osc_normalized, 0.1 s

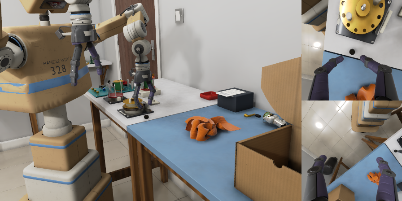R 335 -236 1083, 0 0 -100, 0 100 0, 126, tips 0 -74 146, 0 74 147. L 387 107 890, -1 0 -100, 44 90 0, 42, tips 0 30 146, 0 -29 147. Base. Camera 769 -939 1236, -31 91 -29, 95 31 -5

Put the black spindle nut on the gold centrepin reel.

[0.000, 0.000, 0.000, 0.000, 0.000, 0.000, -1.00, 0.000, 0.000, 0.000, 0.000, 0.000, 0.000, -0.001, 0.000, -0.049, 0.002, -0.003, 0.084, 0.33, 0.000, 0.000, 0.000, 0.000, 0.000, 0.000, 0.000, 0.000, 0.000]
